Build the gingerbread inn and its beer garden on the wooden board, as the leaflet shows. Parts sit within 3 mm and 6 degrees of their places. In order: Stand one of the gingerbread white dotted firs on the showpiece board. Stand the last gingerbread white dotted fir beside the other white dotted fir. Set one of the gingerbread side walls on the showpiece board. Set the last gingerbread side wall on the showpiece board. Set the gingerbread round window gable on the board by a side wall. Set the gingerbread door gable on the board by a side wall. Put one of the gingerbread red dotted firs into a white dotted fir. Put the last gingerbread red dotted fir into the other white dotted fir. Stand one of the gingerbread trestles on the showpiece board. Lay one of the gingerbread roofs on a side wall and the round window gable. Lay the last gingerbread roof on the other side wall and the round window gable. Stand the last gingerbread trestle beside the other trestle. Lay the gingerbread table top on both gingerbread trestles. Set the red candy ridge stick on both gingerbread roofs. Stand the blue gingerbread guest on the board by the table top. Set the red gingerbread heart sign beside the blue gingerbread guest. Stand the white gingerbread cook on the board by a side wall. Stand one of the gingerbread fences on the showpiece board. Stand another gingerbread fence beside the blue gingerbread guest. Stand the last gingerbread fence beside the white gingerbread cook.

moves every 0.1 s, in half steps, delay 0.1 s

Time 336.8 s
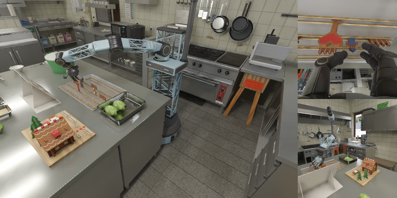C534 R342675579524589538421495560038t500489675i530550678m500551678r470609668e438582560

R494532504
R490514508r500503498
R490502508
hold
Rr500501499
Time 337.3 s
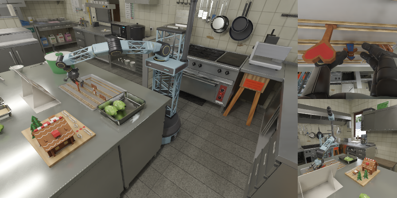C534 R340681581524589538420495560038t500489675i530550678m500551678r470614665e435587562

R500500500
hold
Rm500493501
Rm500494501
Rm500494501
Rm500493500
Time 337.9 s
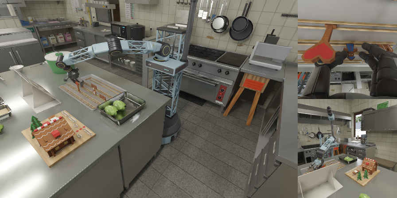C534 R340681581523589538420495560033t500489675i530550678m500545679r470615664e435587562

Rm500493500
Rm500493500
Rm500494500
Rm500494500
Rm500494500
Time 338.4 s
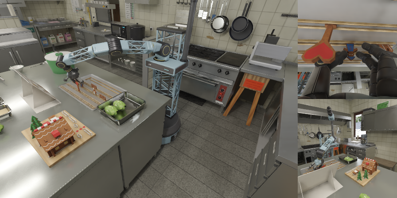C534 R340681581523589538420495560024t500489675i530550678m500536679r470615664e435587562

Rm500494500
Rm500494500
Rm500493500
Rm500493499
Rm500493499
Rm500492498
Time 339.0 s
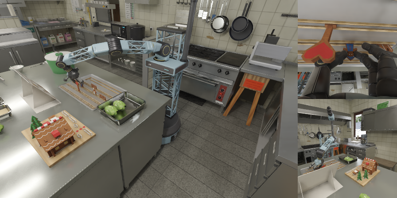C534 R340681581523589538420495560017t500489675i530550678m500529679r470615664e435587562

Rt500502499m500491498
Rt500503499
Rt500504499m500491497
R500498500t500505499m500491497
R500488500
R500472500
R500454500
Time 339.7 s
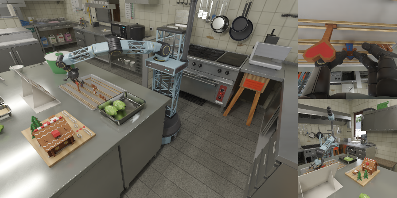C534 R340680581523589538420495560014t500488676i530550678m500526678r470615664e435587562

R502450500
R500460500
R500476500
R500490502
hold
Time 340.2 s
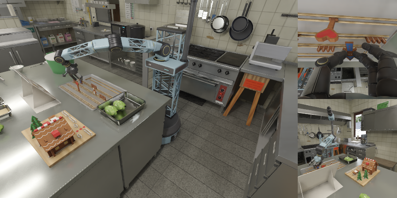C534 R340669581523590538420495560014t500488676i530550678m500526678r470615664e436580563

hold
hold
R500482500
R500458498500498500500e508484496
R500434494500488500500
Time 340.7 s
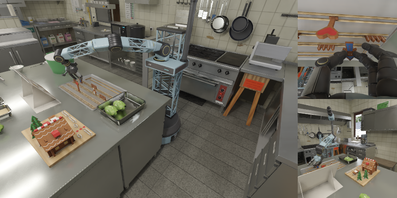C534 R340667581523589538420495560014t500488676i530550678m500526678r470615664e437580563

R500424490500480500500
R497434486500472500500
R495454482502466500500
R495476478502462500500
R495486476502462500500
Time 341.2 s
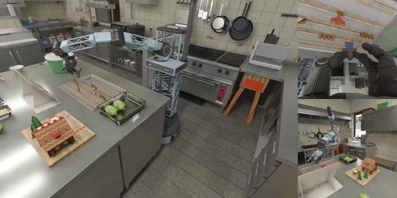C534 R339651577513589543408495539014t500488676i530550678m500526678r470615664e442569559

R495490476502464500500
R495494472500464500500
R495500472500462500500
R495500470500462500500e529484475
R493500468500464500500
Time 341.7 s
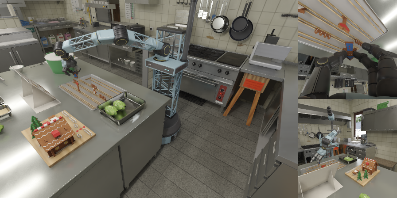C534 R337649570498589545400496505014t500488676i530550678m500526678r470615664e450563554

R495502466502464500500
R495500466500464502500
R497500464500464502500
R496500460500462500500
R494502460500462500500
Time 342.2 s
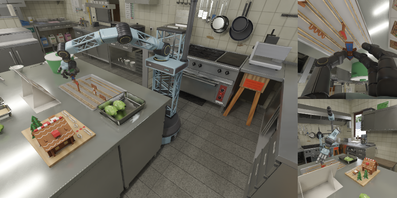C534 R335650561483589542405496470014t500488676i530550678m500526678r470615664e457558549

R496500458500464500500
R498498456500464500500
R500500454500464500500
R500502454500464500500
R502500452500462502500
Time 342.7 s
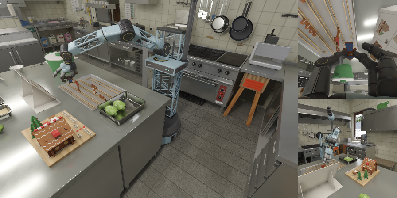C534 R334650549470589534421497439014t500488676i530550678m500526678r470615664e462553547

R504502452500462502500
R504500450498464500500
R504500450500464500500
R506500446500464500500e514482501
R512500439500464500500e512482502
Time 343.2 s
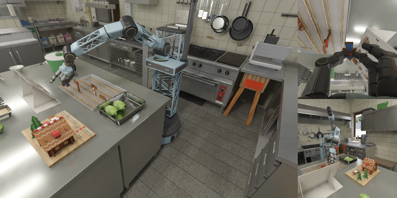C534 R335650535460589522447497415014t500489676i530550678m500526678r470615664e466547548

R514502437500462500500e510482506
R513502435498462500500e506484508
R515500429498464500500
R517500425500464500500
R519502425500464500500
